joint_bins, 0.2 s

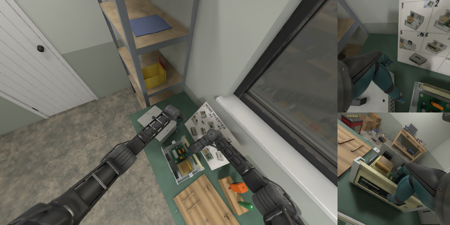R joints 36 26 -63 63 92 -74 -110, 435 -122 100, -1 9 -100, -60 79 8, 37, tips 15 21 124, 23 72 125, 6 73 125, -10 40 66. L joints 39 0 -39 52 26 -65 24, 595 6 160, -36 -15 -92, -93 16 34, 96, tips 15 12 123, 21 -106 124, 4 -106 125, -12 -106 122. Torso joints 597. Base. Head 11 59. Camera 227 13 946, 51 10 -86, 20 -98 0

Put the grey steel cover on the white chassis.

128 131 129 135 128 127 132 97 128 128 128 128 128 128 128 128 128 128 128 128 126 135 128 136 131 130 118 233 128 117 130 128 135 129 128 135 128 128 135 128 128 128 128 128 128 128
